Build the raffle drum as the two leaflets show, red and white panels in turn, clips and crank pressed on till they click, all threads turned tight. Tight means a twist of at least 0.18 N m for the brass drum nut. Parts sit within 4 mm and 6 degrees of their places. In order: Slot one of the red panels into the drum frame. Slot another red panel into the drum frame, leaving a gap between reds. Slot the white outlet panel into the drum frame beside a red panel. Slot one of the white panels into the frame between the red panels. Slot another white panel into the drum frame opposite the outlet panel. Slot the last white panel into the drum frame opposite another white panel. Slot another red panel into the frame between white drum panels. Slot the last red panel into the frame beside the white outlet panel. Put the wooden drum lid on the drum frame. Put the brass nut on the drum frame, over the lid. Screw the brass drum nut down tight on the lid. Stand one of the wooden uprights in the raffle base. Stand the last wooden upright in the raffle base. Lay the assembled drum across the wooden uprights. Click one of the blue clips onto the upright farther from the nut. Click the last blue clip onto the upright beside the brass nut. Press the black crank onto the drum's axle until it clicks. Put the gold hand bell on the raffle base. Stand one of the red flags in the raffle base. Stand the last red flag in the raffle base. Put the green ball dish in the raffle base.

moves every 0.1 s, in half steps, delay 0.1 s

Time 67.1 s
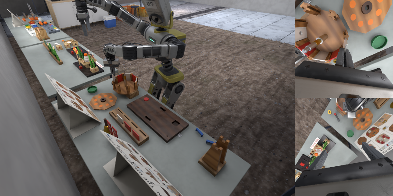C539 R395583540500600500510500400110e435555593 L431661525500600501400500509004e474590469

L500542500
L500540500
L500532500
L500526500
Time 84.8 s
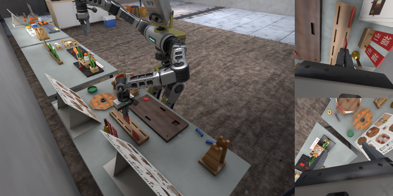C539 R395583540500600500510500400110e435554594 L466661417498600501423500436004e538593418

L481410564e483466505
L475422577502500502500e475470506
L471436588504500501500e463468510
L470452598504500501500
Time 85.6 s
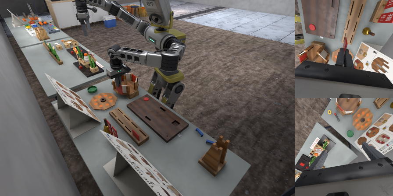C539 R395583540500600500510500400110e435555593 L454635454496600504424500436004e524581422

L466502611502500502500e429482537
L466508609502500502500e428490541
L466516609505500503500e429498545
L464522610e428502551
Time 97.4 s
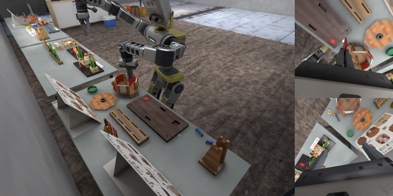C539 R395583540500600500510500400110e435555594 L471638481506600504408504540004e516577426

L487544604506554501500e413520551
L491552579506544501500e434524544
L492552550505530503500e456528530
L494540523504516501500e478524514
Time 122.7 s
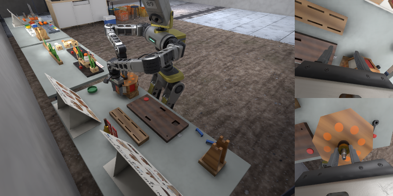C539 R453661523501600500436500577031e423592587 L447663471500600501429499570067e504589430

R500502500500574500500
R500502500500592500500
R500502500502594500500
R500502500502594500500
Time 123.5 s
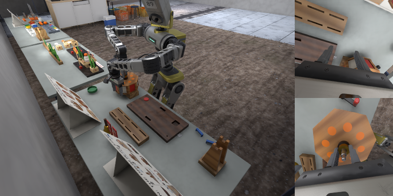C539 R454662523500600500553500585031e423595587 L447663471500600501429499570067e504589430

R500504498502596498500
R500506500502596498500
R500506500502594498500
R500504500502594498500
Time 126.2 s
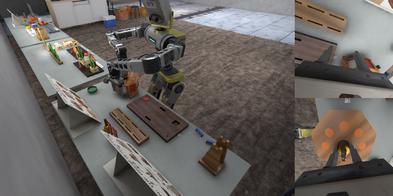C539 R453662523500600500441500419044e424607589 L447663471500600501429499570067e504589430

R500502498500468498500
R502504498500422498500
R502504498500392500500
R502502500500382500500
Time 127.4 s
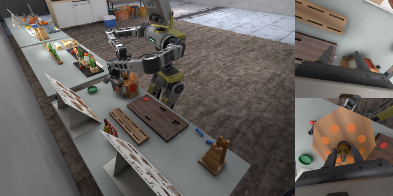C539 R454663523501600500598499481044e423602588 L447663471500600501429500570067e504589430

R500500500500382500500
R500500500500382500500
R500500500500382500500
R500500498500382498500e499486496
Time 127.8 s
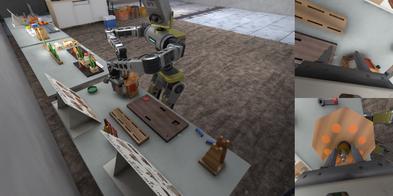C539 R454663523501600500578499563044e423601588 L447663471500600501429499570067e504589430

R500500500500382498500
R500500500498382500500
R500500500498382500500
R500500500498382500500
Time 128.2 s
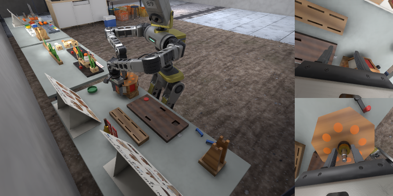C539 R454663523501600500502500600044e423599587 L447663471500600501429499570067e504589430

R500500500500382500500e500492498
R500500500500382500500
R500500500500382498500
R500500500500384498482
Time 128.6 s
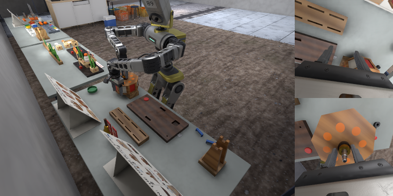C539 R454663523500600500424500565044e423597587 L447663471500600501429499570067e504589430

R500500500498414500500e500488498
R500500500498460500500
hold
hold
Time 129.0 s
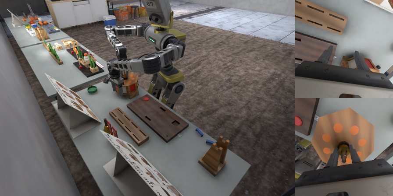C539 R453663523501600500401501510034e423596587 L447663471500600501429500570067e504589430

R502500500500500500500
R502500500500500500490
hold
hold
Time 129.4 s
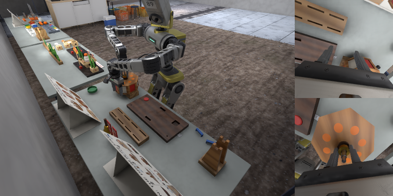C539 R453663523501600500400501510033e423596587 L447663471500600501429499570067e504589430

hold
hold
hold
hold
R502500500500548500500
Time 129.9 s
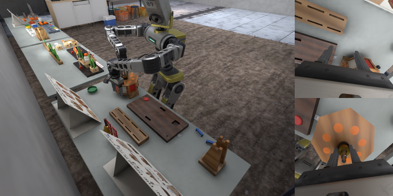C539 R453663523501600500400501510033e423596587 L447663471500600501429500570067e504589430

R502500500500596500500
R502500500500616500500
R502500500502620500500
R502500500502620500500e500506500
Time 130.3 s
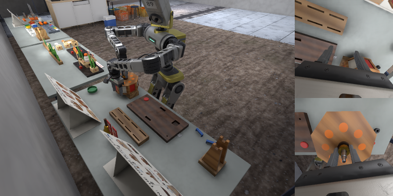C539 R453663523501600500427500569033e423597587 L447663471500600501429500570067e504589430

R502500500502620500500
R504500497502620500500
R504500497502620500500e500506498
R504500497502618500500
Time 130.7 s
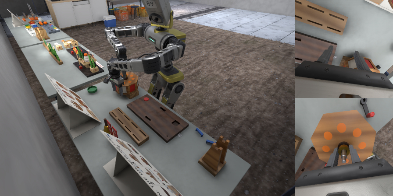C539 R453663523501600500507500600033e423599588 L447663471500600500429500570067e504589430

R504500497502618500500
R504500497502620500500
R502500498502620500500e500502498
R502500498500620498500
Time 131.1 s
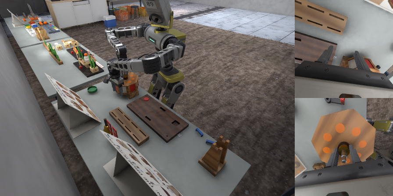C539 R453663523500600500580500559033e423600588 L447663471500600500429500570067e504589430

R501498496500620498500
R501498496500620500500
R501498496500620500500
R501498496500620500500e500504500
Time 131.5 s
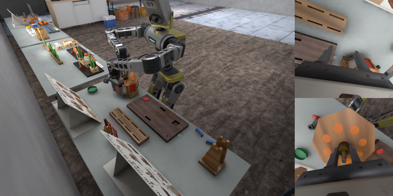C539 R453663523500600501597500476033e423602588 L447663471500600500429500570067e504589430

R501498496500620500500
R500498498500620500500
R500496498500620500500
R500496498500618500500
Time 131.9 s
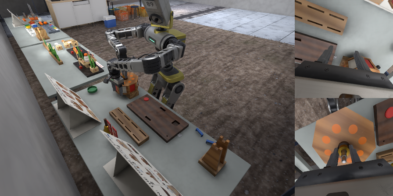C539 R454663523501600500544500410033e423604588 L447663471500600501429499570067e504589430

R500496498500618500500e502508500
R500496500502618500500
R500496500502610500511
R500496500500570500500
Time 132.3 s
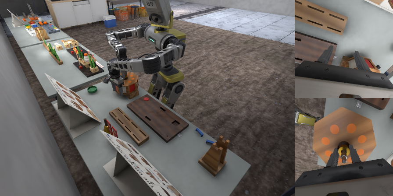C539 R454663523501600500460501408033e424606589 L447663471500600501429500570067e504589430

hold
hold
hold
hold
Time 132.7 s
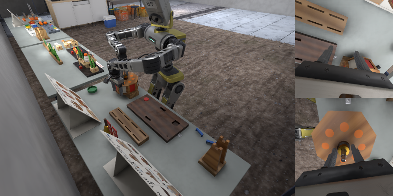C539 R454663523501600500442501419044e424607589 L447663471500600501429499570067e504589430

hold
hold
hold
R500500500500452500500e498486498
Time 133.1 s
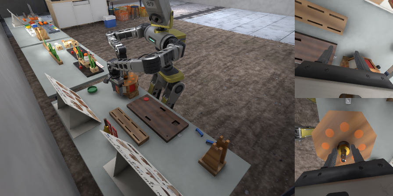C539 R454663523501600500442501418044e424608589 L447663471500600501429499570067e504589430

R500500500500404500500
R500500500500386500500
R500500500498384500500
R500500500498382500500
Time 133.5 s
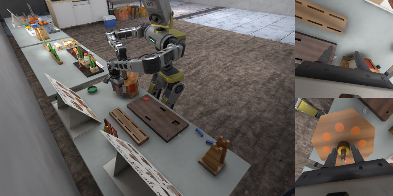C539 R454663523501600500505500400044e424605588 L447663471500600501429499570067e504589430

R500500500500382500500
R500500500500382500500e498484498
R500500500500382500500
R500500500500384500500
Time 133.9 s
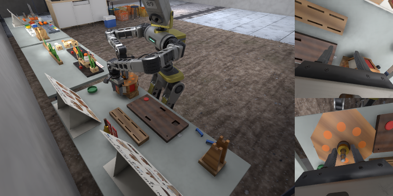C539 R454663523501600500580500440044e423603588 L447663471500600501429499570067e504589430

R500500500500384498500
R500500500500382498500
R498500500498382500500e498486502
R500500500498382500500
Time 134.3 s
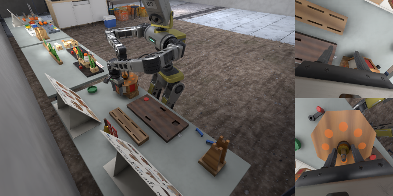C539 R454663523501600501598499522044e423602588 L447663471500600501429499570067e504589430

R500500500500384500500
R500500500500384500500
R500500500498382500500
R500500500498382498500e500490500
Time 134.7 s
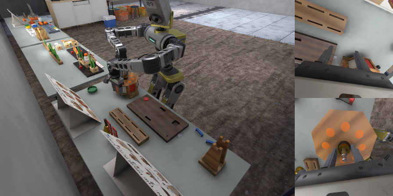C539 R454663523501600500546499589044e423600588 L447663471500600501429499570067e504589430

R500500500500382500500
R500500500500382500500
R500500500500384500500
R500500500498384498500e500488500
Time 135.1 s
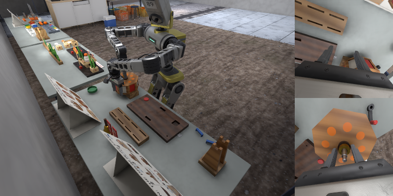C539 R454663523501600501462500592044e423598587 L447663471500600501429499570067e504589430

R500500500498382498500
R500500500498382500500
R500500500498390500482
R500498500500432500500
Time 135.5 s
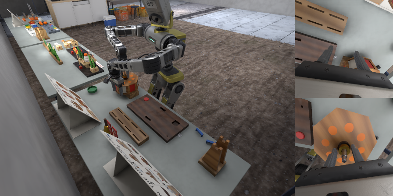C539 R454663523501600500402501522036e423596587 L447663471500600501429500570067e504589430

R500500500500476500500
R502500500500496500500
hold
hold
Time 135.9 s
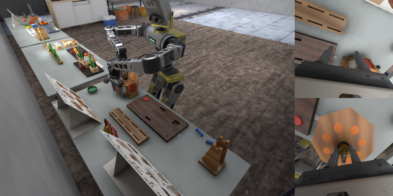C539 R453663523501600500401501511033e423596587 L447663471500600501429500570067e504589430

R500500500500500500490
R500500500500510500500
R500500500500554500500
R502500500500596500500e500500500
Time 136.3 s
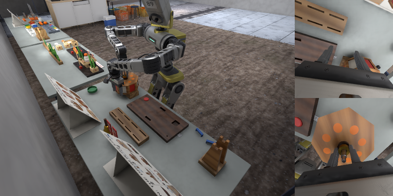C539 R453663523501600500402501518033e423596587 L447663471500600501429499570067e504589430

R502500500502614500500
R502500500502616500500
R502500500502618500500
R502500500502618500500
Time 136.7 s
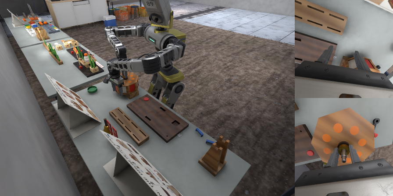C539 R453663523501600500448500585033e423597588 L447663471500600501429500570067e504589430

R502500500502616500500e500504500
R502500498502616500500
R502500498502618500500
R502500498502618500500
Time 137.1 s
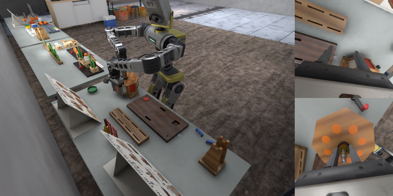C539 R453663523501600500531500595033e423599588 L447663471500600500429500570067e504589430

R502500498502618500500e500502498
R502500498502618500500
R502500498502618500500
R502500498500618500500
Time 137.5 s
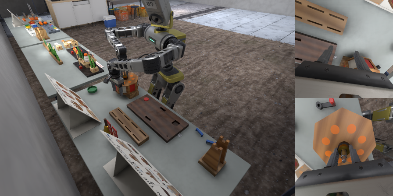C539 R453663523500600501593499537033e423600588 L447663471500600500429500570067e504589430

R502500498500618500500
R502500498500616500500e500508502
R502500498500616500500
R502500498500618500500
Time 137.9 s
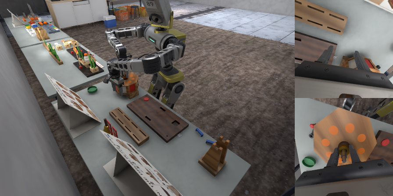C539 R454663523501600500588500453033e423603588 L447663471500600501429499570067e504589430

R500500498500618500500e502510500
R500500498502618500500
R500500498502618500500
R500500498502618502500e501510496
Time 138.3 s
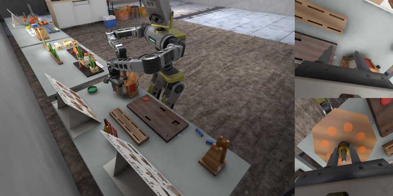C539 R454663523501600500521500402033e423605589 L447663471500600501429499570067e504589430

R500500500502618502500
R500500500502606500512
R500500500500564500500
R500500500500522500500
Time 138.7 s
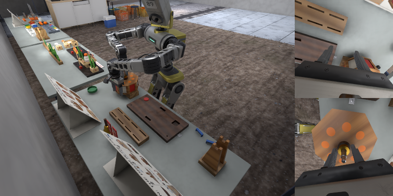C539 R454663523501600500445501417045e424608589 L447663471500600501429499570067e504589430

hold
hold
hold
hold
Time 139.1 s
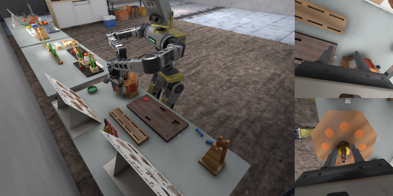C539 R454663523501600500442500419045e424608589 L447663471500600501429499570067e504589430

hold
R500500500500452500500e498486498
R500500500500404500500
R500500500500384500500
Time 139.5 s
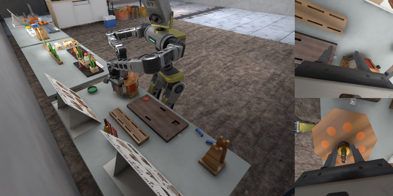C539 R454663523501600500463500407045e424607589 L447663471500600501429499570067e504589430

R500500500500384500500
R500500500500382500500
R500500500500382498500e498486500
R500500500500382498500
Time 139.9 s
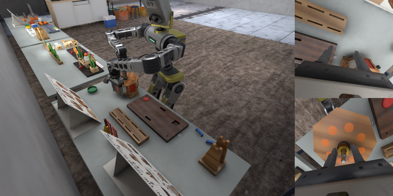C539 R454663523501600501547500412045e423605588 L447663471500600501429499570067e504589430

R498500500498384500500
R500500500498382500500
R500498500500382500500e498484498
R500500500500382500500
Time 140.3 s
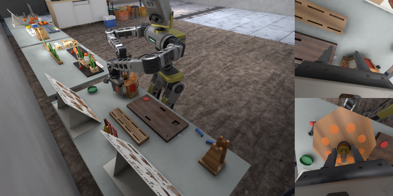C539 R454663523501600500598499479045e423603588 L447663471500600501429500570067e504589430

R500500500500384500500
R500500500500384498500
R500500500498382498500
R500500500498382500500e500486498
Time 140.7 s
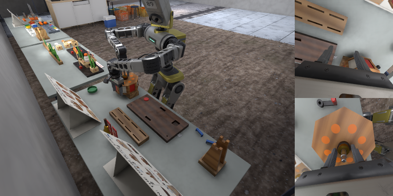C539 R454663523501600501579499561045e423601588 L447663471500600501429499570067e504589430

R500500500498382500500
R500500500500382500500
R500500500500382500500
R500500500498382500500
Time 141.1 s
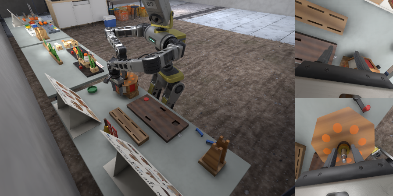C539 R454663523501600501504499600045e423599588 L447663471500600501429499570067e504589430

R500500500498384498500e500488500
R500500500500384500500
R500500500500382500500
R500500500498382500500
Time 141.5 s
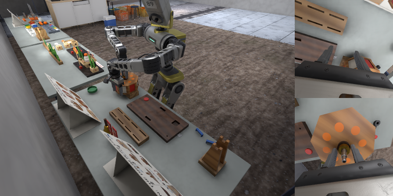C539 R454663523501600501426500568045e423597587 L447663471500600501429499570067e504589430

R500500500498390500492
R500500500500430500500
R500500500500474500492
hold
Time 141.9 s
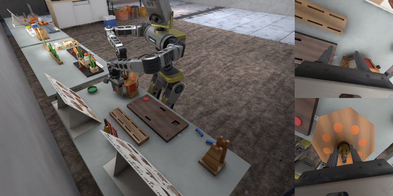C539 R453663523500600501401500510033e423596587 L447663471500600501429499570067e504589430

R502500500500502500492
hold
hold
hold
